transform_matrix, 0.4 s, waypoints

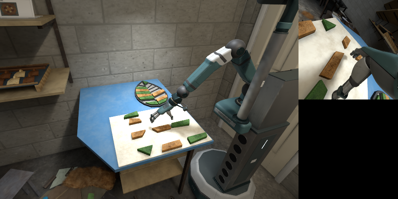R 161 577 55, 9 1 -100, 7 100 2, 96, tips 15 -24 117, 21 117 117, 4 118 119. Base. Camera -526 917 711, 79 -28 -54, -32 -95 2
matrix: -0.993 0.075 0.092 0.161 0.076 0.997 0.014 0.577 -0.091 0.021 -0.996 0.055; gripper: 0.096; thumb: 0.015 -0.024 0.117; index: 0.021 0.117 0.117; middle: 0.004 0.118 0.119
base: 0.000 0.000 0.000

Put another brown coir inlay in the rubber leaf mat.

matrix: -0.993 0.076 0.094 0.161 0.078 0.997 0.013 0.577 -0.093 0.020 -0.995 0.055; thumb: 0.015 -0.024 0.116; middle: 0.004 0.117 0.119
base: -0.057 0.000 0.002
